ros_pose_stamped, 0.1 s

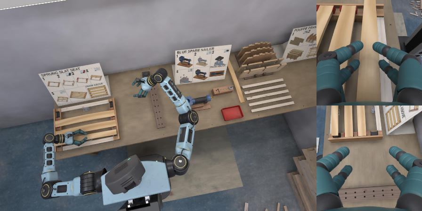R 567 -77 314, 4 68 -73, 100 -5 1, 63, tips 19 -40 131, 19 40 131, -19 40 131, -19 -40 131. L 383 345 94, 1 -82 -57, -100 -1 0, 14, tips 19 13 127, 19 -17 131, -19 -24 130, -19 24 130. Base. Camera 82 -114 1400, 31 -7 -95, -20 -98 1
right_pose: {position: {x: 0.5671, y: -0.0766, z: 0.3142}, orientation: {x: -0.674, y: -0.640, z: -0.269, w: 0.252}}
right_gripper: {position: 0.0635}
right_thumb: {thumb_x: 0.0186, thumb_y: -0.0396, thumb_z: 0.1306}
right_index: {index_x: 0.0186, index_y: 0.0400, index_z: 0.1308}
right_middle: {middle_x: -0.0186, middle_y: 0.0398, middle_z: 0.1308}
right_ring: {ring_x: -0.0186, ring_y: -0.0398, ring_z: 0.1308}
left_pose: {position: {x: 0.3828, y: 0.3453, z: 0.0936}, orientation: {x: 0.628, y: -0.623, z: 0.331, w: 0.328}}
left_gripper: {position: 0.0140}
left_thumb: {thumb_x: 0.0186, thumb_y: 0.0127, thumb_z: 0.1271}
left_index: {index_x: 0.0186, index_y: -0.0174, index_z: 0.1307}
left_middle: {middle_x: -0.0186, middle_y: -0.0241, middle_z: 0.1305}
left_ring: {ring_x: -0.0186, ring_y: 0.0242, ring_z: 0.1304}
base: {forward: 0.0000, left: 0.0000, turn_left: 0.000}

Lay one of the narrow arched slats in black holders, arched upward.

right_pose: {position: {x: 0.5672, y: -0.0766, z: 0.3142}, orientation: {x: -0.674, y: -0.640, z: -0.269, w: 0.252}}
right_gripper: {position: 0.0639}
right_thumb: {thumb_x: 0.0187, thumb_y: -0.0398, thumb_z: 0.1306}
right_index: {index_x: 0.0186, index_y: 0.0404, index_z: 0.1308}
right_middle: {middle_x: -0.0186, middle_y: 0.0407, middle_z: 0.1309}
right_ring: {ring_x: -0.0186, ring_y: -0.0401, ring_z: 0.1308}
left_pose: {position: {x: 0.3825, y: 0.3455, z: 0.0826}, orientation: {x: 0.629, y: -0.628, z: 0.326, w: 0.323}}
left_thumb: {thumb_x: 0.0185, thumb_y: 0.0128, thumb_z: 0.1271}
left_index: {index_x: 0.0186, index_y: -0.0178, index_z: 0.1308}
left_middle: {middle_x: -0.0186, middle_y: -0.0031, middle_z: 0.1225}
left_ring: {ring_x: -0.0186, ring_y: 0.0026, ring_z: 0.1229}
base: {forward: 0.0000, left: -0.0001, turn_left: 0.000}
